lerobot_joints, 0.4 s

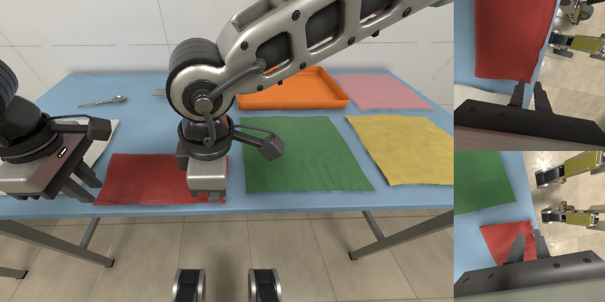R joints 122 6 -109 117 -65 64 8, 282 25 53, 0 0 -100, -100 -2 0, 21. L joints 122 75 -115 141 -80 88 -25, 277 255 53, 0 0 -100, -100 -2 0, 20. Torso joints 254. Base. Head 0 49. Camera 118 0 344, 66 0 -75, 0 -100 0
{"right_j1.pos": 122.3, "right_j2.pos": 6.3, "right_j3.pos": -109.4, "right_j4.pos": 116.7, "right_j5.pos": -65.5, "right_j6.pos": 64.2, "right_j7.pos": 8.0, "right_grip.pos": 19, "left_j1.pos": 121.9, "left_j2.pos": 75.1, "left_j3.pos": -115.0, "left_j4.pos": 141.1, "left_j5.pos": -80.4, "left_j6.pos": 87.7, "left_j7.pos": -24.7, "left_grip.pos": 18, "t1.pos": 253.6, "forward.pos": 0.0, "left.pos": 0.0, "turn_left.pos": 0.0, "pan.pos": 0.0, "tilt.pos": 48.7}

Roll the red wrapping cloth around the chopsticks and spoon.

{"right_j1.pos": 121.4, "right_j2.pos": 4.5, "right_j3.pos": -108.0, "right_j4.pos": 109.6, "right_j5.pos": -63.4, "right_j6.pos": 67.5, "right_j7.pos": 3.5, "right_grip.pos": 39, "left_j1.pos": 122.5, "left_j2.pos": 78.0, "left_j3.pos": -113.3, "left_j4.pos": 131.3, "left_j5.pos": -79.4, "left_j6.pos": 92.2, "left_j7.pos": -36.5, "left_grip.pos": 17, "t1.pos": 253.6, "forward.pos": 0.0, "left.pos": 0.0, "turn_left.pos": 0.0, "pan.pos": -0.1, "tilt.pos": 48.7}
